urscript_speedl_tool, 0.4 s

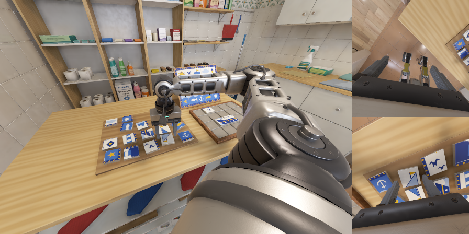R -39 348 363, 0 100 0, -97 0 -24, 61. L -354 146 7, 0 100 0, 62 0 79, 110. Base. Head -52 36. Camera 392, 0 58 81, 100 0 0

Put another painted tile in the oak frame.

speedl(in_tool([0.004, 0.000, 0.017, 0.00, 0.00, 0.00]), a=5) # right
rq_move(114) # right
speedl(in_tool([0.000, 0.000, 0.000, 0.00, 0.00, 0.00]), a=5) # left
rq_move(0) # left
set_base([0.000, 0.000, 0.000])
set_head([0.00, 0.00])
